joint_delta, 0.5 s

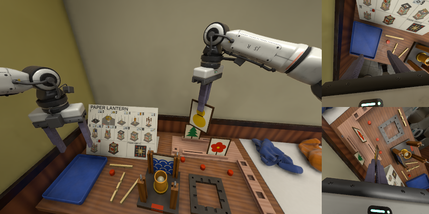R joints 115 45 -95 77 -76 106 8, 514 -301 1129, 0 0 -100, -44 90 0, 5. L joints 119 29 -123 78 -61 80 -140, 540 200 1026, 0 0 -100, 0 -100 0, 80. Torso joints 380. Base. Camera 157 -24 1374, 83 -23 -50, -27 -96 0

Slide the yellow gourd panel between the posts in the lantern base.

R524424506630576458983499 L500500500500500499500500 B500500500
